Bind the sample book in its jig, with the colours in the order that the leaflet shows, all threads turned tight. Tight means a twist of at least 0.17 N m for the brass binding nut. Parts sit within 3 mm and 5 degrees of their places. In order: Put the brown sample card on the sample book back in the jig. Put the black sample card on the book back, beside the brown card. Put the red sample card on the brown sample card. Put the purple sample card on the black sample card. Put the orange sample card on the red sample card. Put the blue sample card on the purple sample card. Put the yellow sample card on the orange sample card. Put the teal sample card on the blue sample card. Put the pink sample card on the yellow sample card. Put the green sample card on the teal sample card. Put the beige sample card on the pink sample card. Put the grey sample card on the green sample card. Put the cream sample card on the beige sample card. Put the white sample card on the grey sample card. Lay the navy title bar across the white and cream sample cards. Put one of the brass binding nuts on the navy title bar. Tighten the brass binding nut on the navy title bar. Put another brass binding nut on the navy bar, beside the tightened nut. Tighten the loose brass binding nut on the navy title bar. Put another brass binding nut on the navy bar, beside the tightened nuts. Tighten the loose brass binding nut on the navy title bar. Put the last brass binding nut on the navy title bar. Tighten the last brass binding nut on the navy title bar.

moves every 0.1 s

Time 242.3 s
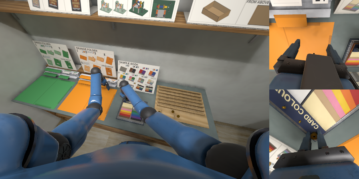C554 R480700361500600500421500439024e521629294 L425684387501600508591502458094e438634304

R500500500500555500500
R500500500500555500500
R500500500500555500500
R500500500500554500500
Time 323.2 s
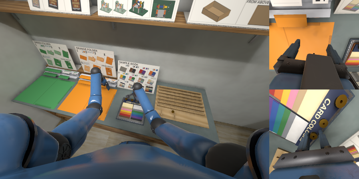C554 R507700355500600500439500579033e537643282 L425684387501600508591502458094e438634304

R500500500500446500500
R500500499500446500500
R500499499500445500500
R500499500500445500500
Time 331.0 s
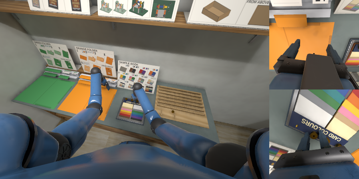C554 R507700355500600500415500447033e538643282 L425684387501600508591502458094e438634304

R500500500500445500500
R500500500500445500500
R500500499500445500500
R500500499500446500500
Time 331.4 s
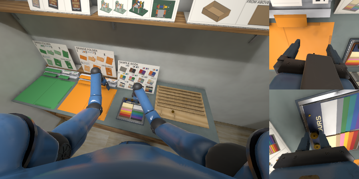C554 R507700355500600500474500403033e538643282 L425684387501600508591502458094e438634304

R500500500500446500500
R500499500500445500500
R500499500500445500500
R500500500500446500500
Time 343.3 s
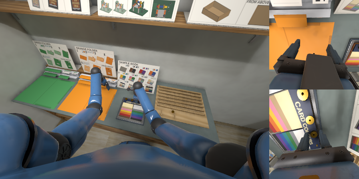C554 R507696355500600500519500598036e538643282 L425684387501600508591502458094e438634304

R516476494500455500500
R531484489500457500497
R542493486500459500497
R549499485500461500497
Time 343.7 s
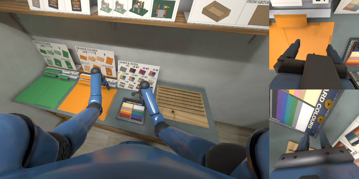C554 R522689351499600501455499589034e543646277 L425684387502600508591502458094e438634304

R551502484499461499497
R550502484499462499500
R550502484500463499500
R550501484500464500500
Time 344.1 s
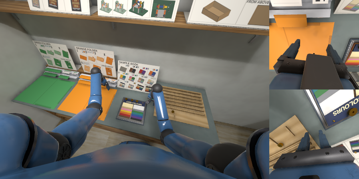C554 R544690344500600500413499550033e552651267 L425684387502600508591502458094e438634304

R551501484500464500500
R551502484500464499500
R550502485500465499500
R550502485500466499500
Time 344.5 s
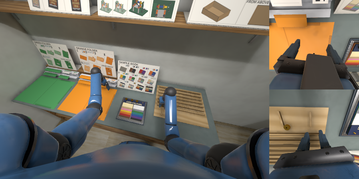C554 R566691337499600501400499498033e557653260 L425684387501600508591502458094e437634304

R550505485500466499500
R548508485500467499500
R542512487499470499500
R535515489499474499500
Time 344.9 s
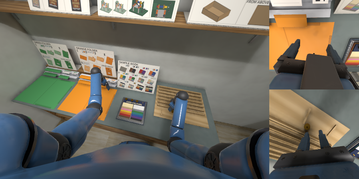C554 R586695331499600500412499452033e561653257 L425684387501600508591502458094e438634304

R525512493500481499500
R515508495500488499500
R507504497500494499500
R502501499
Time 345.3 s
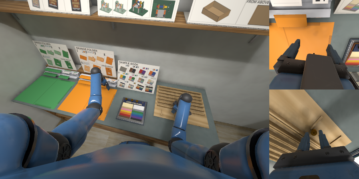C554 R592698329500600500421500438033e562653256 L425684387501600508591502458094e438634304

hold
R500500500500500500500
R500501500
R500507501
R500513501
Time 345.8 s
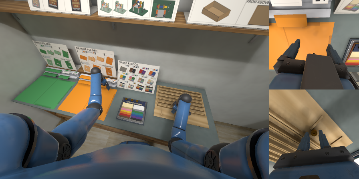C554 R592699329500600500421500438033e562653256 L425684387501600508591502458094e438634304

R500516500
R500515500
R500509500
hold
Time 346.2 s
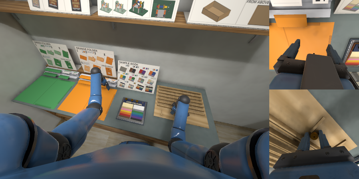C554 R592706329500600500421500438033e562653255 L425684387501600508591502458094e438634304

hold
R500499500501500500479
hold
R500500500500500500500
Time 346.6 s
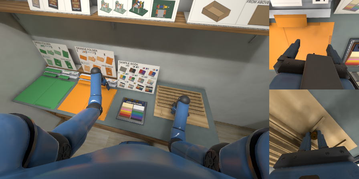C554 R592705329500600500421500438025e562653255 L425684387501600508591502458094e438634304

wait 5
R500501500
hold
hold
R500480501500487500500
R496461502500473500500
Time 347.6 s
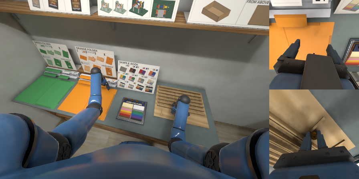C554 R592702329500600500427500432022e562653256 L425684387501600508591502458094e438634304

R483462506500464500500
R468474509499459500500
R458486513499457500500
R455495515500456501500
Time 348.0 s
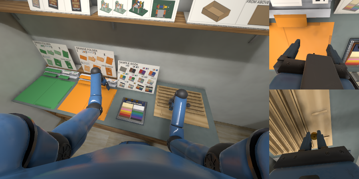C554 R580690333501600500478500402022e560653259 L425684387501600508591502458094e438634304

R454499515500456501500
R453500515500456501500
R453499515501456501500
R454499514501457501500
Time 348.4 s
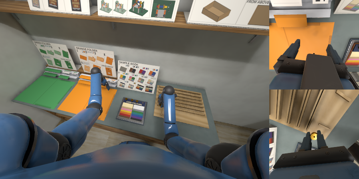C554 R562690339500600499538499407022e556652263 L425684387501600508591502458094e438634304

R454499514500458500500
R454499515500458500500
R454499515500458501500
R454500515500458501500
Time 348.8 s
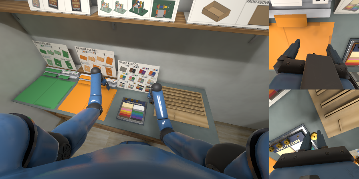C554 R538690347501600500590499457022e550650270 L425684387501600508591502458094e438634304

R454501515501459501500
R457502514501463501500
R474502508500477501500
R492503502
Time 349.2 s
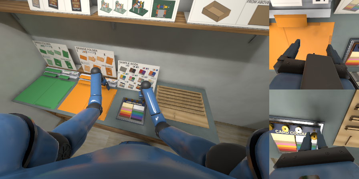C554 R521691352500600500600500508022e544646277 L425684387501600508591502458094e438634304

R500504500
R502503499
hold
R500500500
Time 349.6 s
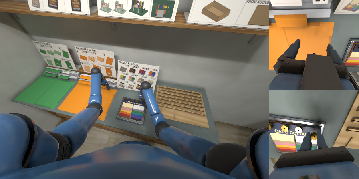C554 R521692352499600500600501508022e544646277 L425684387501600508591502458094e437634304

hold
hold
R501506499
R501513499
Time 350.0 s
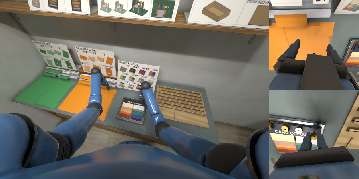C554 R521693352500600500600500508022e544646277 L425684387501600508591502458094e438634304

R501513499
R500509500
R500507500
R500505500
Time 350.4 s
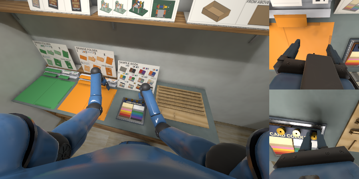C554 R521698352500600500600500508022e544647276 L425684387501600508591502458094e438634304

hold
hold
R500500500
hold
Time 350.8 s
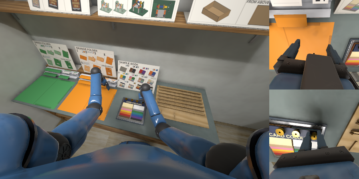C554 R522699352500600500600500508022e544647276 L425684387501600508591502458094e438634304

hold
R500500500
R500501500500504500500
R500502500500523500500
R501502500500543500500
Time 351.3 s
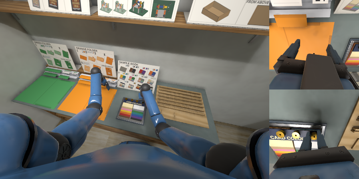C554 R522699353500600500600500493022e544647276 L425684387501600508591502458094e438634304

R501502499500553500500
R501502499500555499500
R501502499500555500500
R501502499500555500500
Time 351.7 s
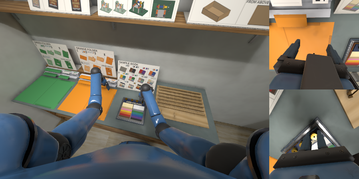C554 R522699352500600500562501422022e545647276 L425684387501600508591502458094e438634304

R500502499500554500500
R500502499500554500500
R500502499499555500500
R500502499500555500500
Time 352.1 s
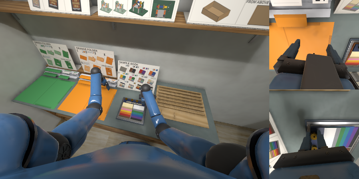C554 R522699352500600500484500401022e545647275 L425684387501600508591502458094e438634304

R499502499500555500500
R499502499500555500500
R499502499500555500500
R499502499500555500500
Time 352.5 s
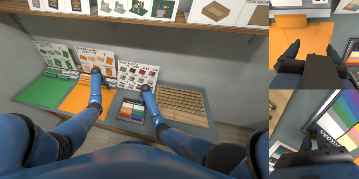C554 R522699351500600500416500446022e545647275 L425684387501600508591502458094e438634304

R499502500500555500500
R499502500500555500500
R499502500500555500500
R499502500500554500500
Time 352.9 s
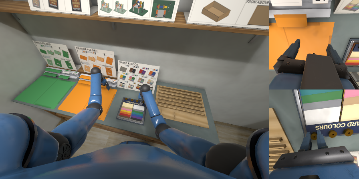C554 R521699351500600500404500526022e545647275 L425684387501600508591502458094e438634304

R499502501500554500500
R499502501500555500500
R499502501500555500500
R500502501500555500500
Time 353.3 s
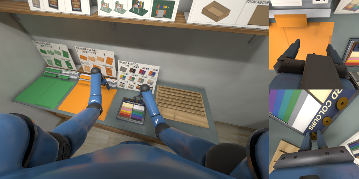C554 R521699352500600500455500589022e544647276 L425684387501600508591502458094e438634304

R500502501500555500500
R500502501500555500500
R500502501500555500500
R501502501500555500500
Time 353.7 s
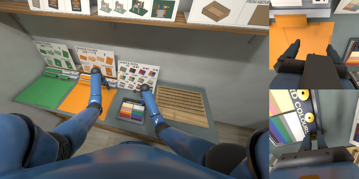C554 R521699352500600500536500593022e544647276 L425684387501600508591502458094e438634304

R501502501500555500500
R501502500500551500500
R501502500500532500500
hold
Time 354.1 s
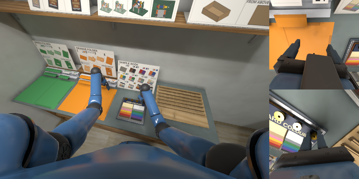C554 R521699352500600500587500549022e544647276 L425684387501600508591502458094e438634304

hold
hold
R500502500500500500511
hold
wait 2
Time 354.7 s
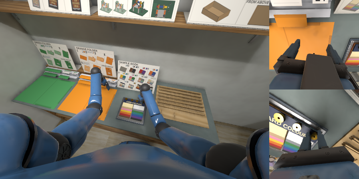C554 R521700352500600500588500548032e544647276 L425684387501600508591502458094e438634304

hold
hold
R500500499500488500500
R500500499500465500500
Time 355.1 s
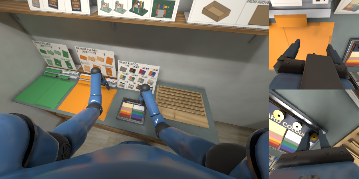C554 R521700352500600500579500561033e544647276 L425684387501600508591502458094e438634304

R500499499500450500500
R500499500500446500500
R500500500500445500500
R500500500500445501500
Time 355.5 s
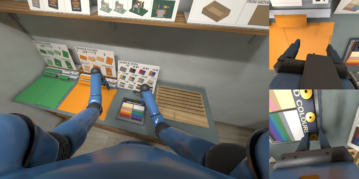C554 R521700352500600500508500600033e544647276 L425684387501600508591502458094e438634304

R501500499500446501500
R501499499500446500500
R500499499500445500500
R500500500500445500500
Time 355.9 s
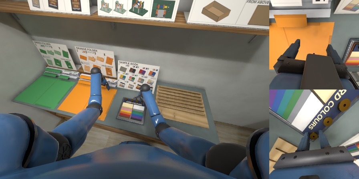C554 R521700352500600500431500572033e544647276 L425684387501600508591502458094e438634304

R500500500500445500500
R500500500500446500500
R500499500500446500500
R500499499500445500500
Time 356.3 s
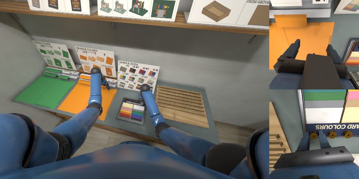C554 R521700352500600500400500496033e544647276 L425684387501600508591502458094e438634304

R500500499500445500500
R500500499500445500500
R500500500500445500500
R500500500500446500500
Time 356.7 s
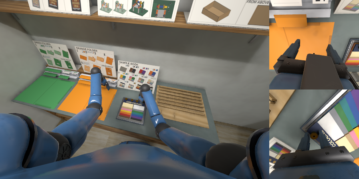C554 R521700352500600500437500423033e544647275 L425684387501600508591502458094e438634304

R501499500500446500500
R501499500500445500500
R500500499500445500500
R500500499500446500500
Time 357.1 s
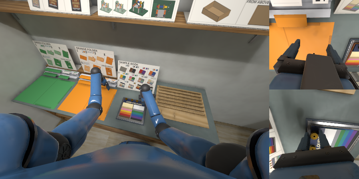C554 R522700352500600500516500401033e544647275 L425684387501600508591502458094e438634304

R500499500500446500500
R500499500500445500500
R500500499500445500500
R500500499500445500500
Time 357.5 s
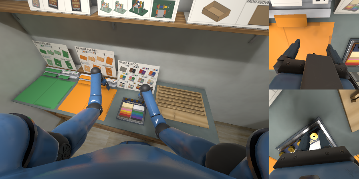C554 R522700352500600500584500446033e544647275 L425684387501600508591502458094e438634304

R500500500500458500479
R500499500500481500500
hold
hold
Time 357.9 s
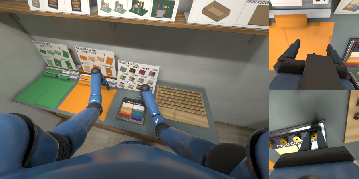C554 R522700352501600500596499472023e544647275 L425684387501600508591502458094e438634304

R500500500500500500500
hold
R500500500501513500500
R500500500501535500500
R500500500500550500500
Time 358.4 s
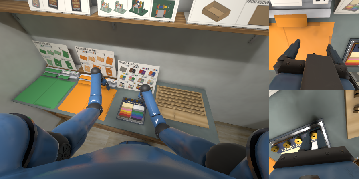C554 R522700352501600500586500448022e544647275 L425684387501600508591502458094e438634304

R500500500500554500500
R500500500500554500500
R500500500500555500500
R500500500501555500500
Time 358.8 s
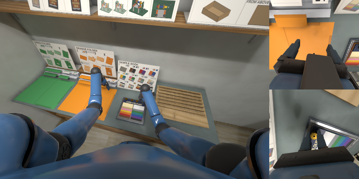C554 R522700352500600500519500402022e544647275 L425684387501600508591502458094e438634304

R500500500501555500500
R500500500500555500500
R500500500500554500500
R500500500501554500500
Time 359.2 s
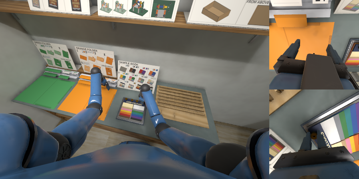C554 R522700352500600500439500421022e544647275 L425684387501600508591502458094e438634304

R500500500501555500500
R500500500500555500500
R500500500500555500500
R500501500500555500500
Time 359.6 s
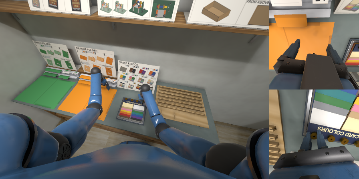C554 R522700352500600500400500493022e544647275 L425684387501600508591502458094e438634304

R500501500500555500500
R500501500500554500500
R500501500500554500500
R500501500500555500500
